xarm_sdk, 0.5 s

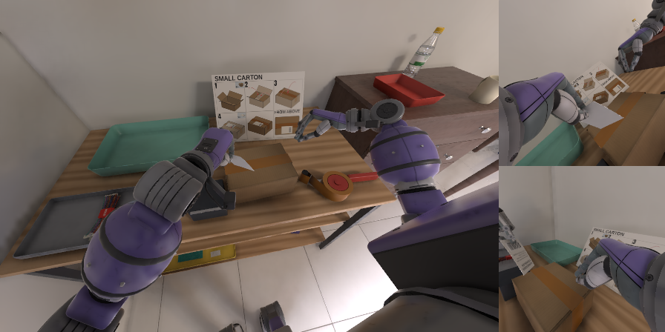R 473 -340 210, 12 63 -77, 91 25 34, 0, tips 15 41 124, 21 51 126, 4 49 125, -13 51 121. L 449 -98 248, 43 -32 -85, -68 51 -53, 0, tips 15 -39 123, 17 -50 125, 6 -44 63, -10 -42 56. Base. Head -22 50. Camera 143 -29 566, 60 -24 -77, -37 -93 0
right.set_servo_cartesian([472.8, -339.7, 210.2, 155.9, -32.7, 118.7])
right.set_gripper_position(0)
right.move_thumb(14.6, 41.2, 123.7)
right.move_index(21.1, 51.0, 125.8)
right.move_middle(4.0, 49.3, 124.8)
right.move_ring(-12.8, 51.1, 121.4)
left.set_servo_cartesian([449.2, -97.8, 247.7, -147.9, 0.2, -126.8])
left.set_gripper_position(0)
left.move_thumb(15.4, -39.1, 123.4)
left.move_index(17.0, -50.4, 124.8)
left.move_middle(6.0, -44.4, 63.2)
left.move_ring(-9.9, -42.2, 56.4)
base.move(0.0, 0.0, 0.0)
head.move(-22.0, 50.0)

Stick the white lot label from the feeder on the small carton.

right.set_servo_cartesian([472.8, -339.6, 210.3, 155.9, -32.7, 118.8])
right.move_thumb(14.8, 44.0, 123.3)
right.move_index(20.7, 48.3, 124.9)
right.move_middle(4.0, 48.7, 124.5)
right.move_ring(-12.8, 51.4, 121.3)
left.set_servo_cartesian([495.9, -159.3, 239.7, -138.0, -1.9, -151.3])
left.set_gripper_position(1)
left.move_thumb(16.2, -44.0, 121.7)
left.move_index(17.8, -44.9, 122.6)
left.move_middle(6.0, -44.5, 63.2)
left.move_ring(-9.9, -41.4, 56.7)
base.move(0.0, 0.2, 0.0)
